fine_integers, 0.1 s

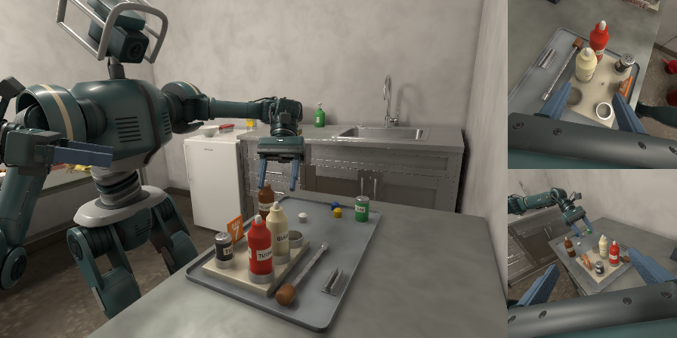R 350 -266 290, 54 79 -29, 84 -54 7, 110. L 515 36 163, 16 -63 -76, -97 -24 0, 66. Base. Camera 832 -538 390, -53 80 -27, 84 54 -6
35028,-26604,29034,-18832,-10910,-14540,11000,51525,3643,16331,20476,-16038,7654,6565,0,0,0

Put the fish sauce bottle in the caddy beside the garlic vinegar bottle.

35032,-26592,29037,-18842,-10911,-14539,11000,48354,8221,16843,19681,-16834,7269,6565,-12,0,1
